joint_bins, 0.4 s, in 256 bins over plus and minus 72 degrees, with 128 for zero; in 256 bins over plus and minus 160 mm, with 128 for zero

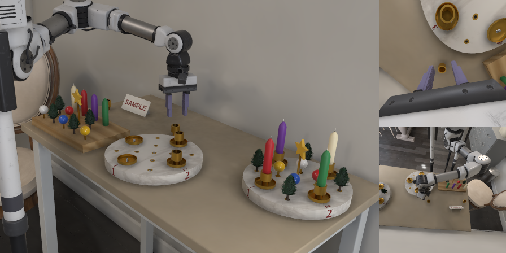R joints -24 104 96 108 79 80 38, 658 -238 96, 0 -1 -100, -86 50 -1, 42. Torso joints 611. Base. Camera -397 -1040 575, 76 54 -37, 59 -80 5

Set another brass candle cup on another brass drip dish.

125 130 133 124 127 124 79 97 128 128 128 128
